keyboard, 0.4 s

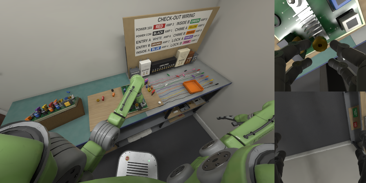R 564 583 162, 0 100 0, -12 0 99, 126, tips 18 -74 147, 18 74 147, -18 74 147, -18 -74 147. L -8 631 348, -3 100 -8, 96 0 -28, 31, tips 19 23 147, 18 -24 147, -18 -22 147, -18 23 147. Base. Camera 710, 0 79 62, 100 0 0

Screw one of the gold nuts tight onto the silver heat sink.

L> d2 q8 x1
